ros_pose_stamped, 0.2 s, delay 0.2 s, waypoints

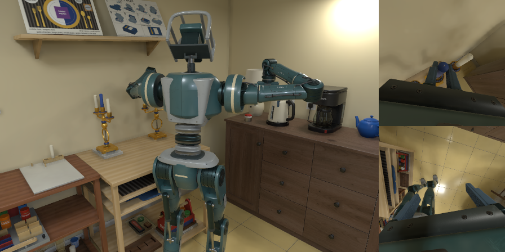R 300 -335 409, 0 0 -100, 0 -100 0, 110. L 666 554 407, 66 26 -70, 36 -93 0, 20. Base. Camera -1130 -438 696, 89 35 -28, 36 -93 -2
right_pose: {position: {x: 0.2995, y: -0.3349, z: 0.4093}, orientation: {x: -1.000, y: 0.000, z: 0.000, w: 0.002}}
right_gripper: {position: 0.1100}
left_pose: {position: {x: 0.6657, y: 0.5544, z: 0.4073}, orientation: {x: -0.907, y: -0.170, z: -0.379, w: 0.070}}
left_gripper: {position: 0.0203}
base: {forward: 0.0000, left: 0.0000, turn_left: 0.000}

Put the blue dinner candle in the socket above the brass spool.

right_pose: {position: {x: 0.2999, y: -0.3348, z: 0.4091}, orientation: {x: -1.000, y: 0.000, z: 0.000, w: 0.000}}
left_pose: {position: {x: 0.6684, y: 0.5528, z: 0.3975}, orientation: {x: -0.907, y: -0.169, z: -0.378, w: 0.072}}
left_gripper: {position: 0.0120}
